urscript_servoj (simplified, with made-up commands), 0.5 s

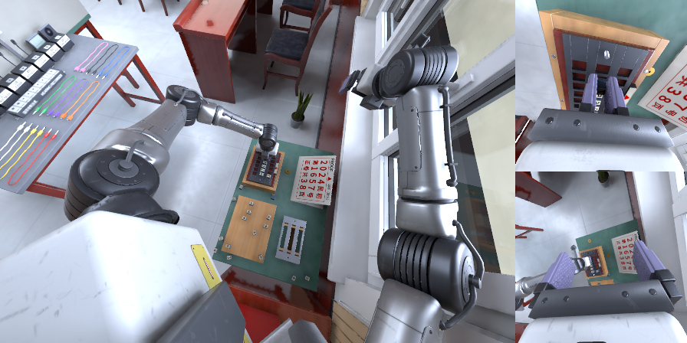R joints 79 -12 -59 57 56 -77 28, 633 205 517, 35 45 -82, 57 -80 -19, 94. L joints 42 55 -77 92 62 -64 -98, 440 353 109, 0 -2 -100, 67 -75 1, 16. Torso joints 510. Base. Head 57 68. Camera 191 48 874, 20 31 -93, 84 -54 0
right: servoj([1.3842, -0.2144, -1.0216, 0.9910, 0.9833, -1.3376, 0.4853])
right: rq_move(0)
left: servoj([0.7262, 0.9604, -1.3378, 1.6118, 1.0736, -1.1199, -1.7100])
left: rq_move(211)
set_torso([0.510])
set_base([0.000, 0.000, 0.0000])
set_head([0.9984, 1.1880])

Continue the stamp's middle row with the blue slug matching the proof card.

right: servoj([1.3845, -0.2147, -1.0215, 0.9902, 0.9833, -1.3374, 0.4850])
left: servoj([0.7100, 0.9681, -1.3163, 1.5639, 1.1766, -1.0673, -1.8095])
left: rq_move(236)
set_base([0.000, 0.000, 0.0001])
